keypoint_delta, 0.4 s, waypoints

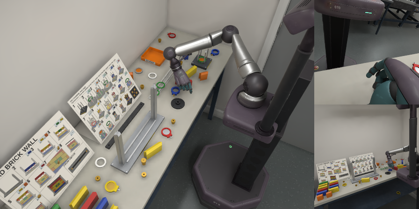R 190 1185 1150, 30 95 11, 34 0 -94, 42, tips 15 7 124, 15 86 125, 6 43 74, -10 41 66, -22 39 60. Base. Camera 1258, 0 76 65, 100 0 0

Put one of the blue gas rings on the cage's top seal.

R440519484507464563556465583t501500500i500501500m500500500r500500499l500500500 B500500500
